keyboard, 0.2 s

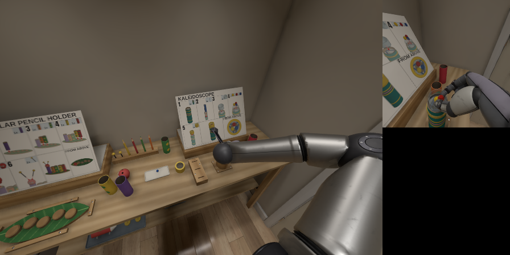R 172 451 418, -15 73 67, 98 0 22, 2, tips 13 29 104, 13 51 105, 6 37 56, -9 35 49. Base. Head -19 39. Camera 639, 0 64 77, 100 0 0

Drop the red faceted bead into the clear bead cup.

> x2 thumb -1 -2 1 index -1 3 1
